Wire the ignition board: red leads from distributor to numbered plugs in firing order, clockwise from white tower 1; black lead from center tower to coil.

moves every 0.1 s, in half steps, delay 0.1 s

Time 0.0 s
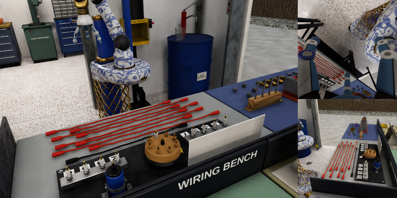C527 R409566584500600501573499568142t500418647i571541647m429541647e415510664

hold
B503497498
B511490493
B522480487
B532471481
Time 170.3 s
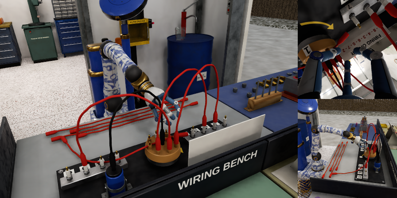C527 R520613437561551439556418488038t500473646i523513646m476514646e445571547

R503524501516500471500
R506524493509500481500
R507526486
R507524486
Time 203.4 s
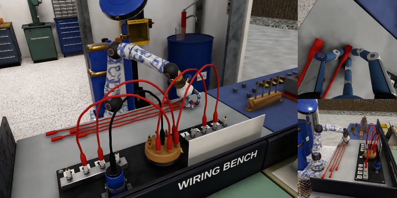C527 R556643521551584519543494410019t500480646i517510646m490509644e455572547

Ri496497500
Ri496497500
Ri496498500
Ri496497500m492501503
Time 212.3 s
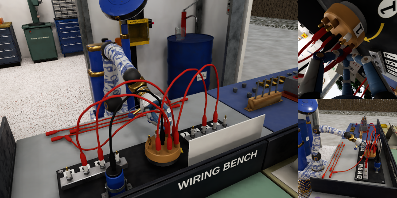C527 R512617429549557434563530572009t500480645i499507642m489503642e447571543

hold
R506514499502498506500
R506514499
hold
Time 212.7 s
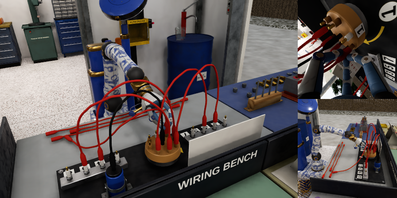C527 R512618429545558432561536571009t500479645i499506642m489502642e448571544

R506514499503500501500
R506508499
R506500499
R506498499
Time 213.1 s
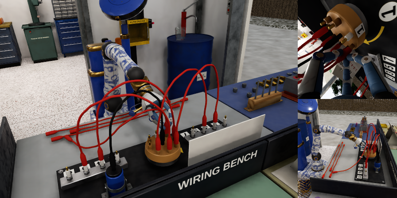C527 R512617429545558432561536571009t500479645i499507643m490503642e448571544

R507496501
R507496501
hold
hold
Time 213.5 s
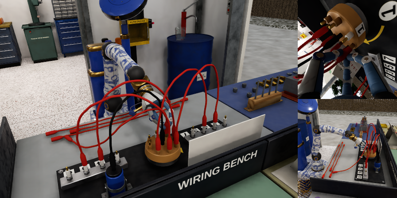C527 R512617429545559433561535571009t500480645i499507642m490503642e448571543

Ri478480474m528485477
R503496501t500516493i487489489m516492490
R500496500500500500500t500500501i499500500m501500500
R497494499t500499500i501500500m499500500
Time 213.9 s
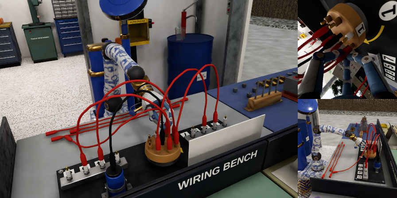C527 R512617429545559433561535571009t500479646i500507643m490504642e448571543

Rt500499500i501501500m499500500
R497494499t500499499i501500499m499500499
R493490505t500498499i501500499m498501499
R490480513t500492499i512504501m491506501
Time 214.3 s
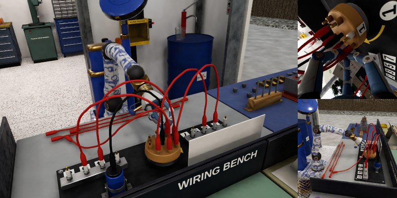C527 R512616429545559433561535571014t500477646i502509644m488505643e448571543

R485472521t500492500i520506502m489508503
R482468525504504498500t500496501i517505503m492507503
R480470526511510495500t500501501i511503502m496504502
R480472524518516490500t500503500i505501501
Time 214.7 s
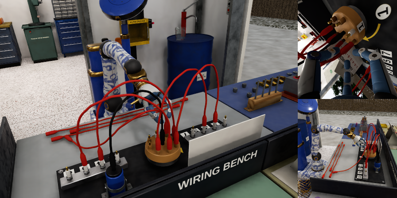C527 R509610433544560433563533571037t500470646i520513646m478512645e445571547

R476476521523520488500t500503500m499501501
R471480519525522487500
R468484516525524487500
R465486515525526487500
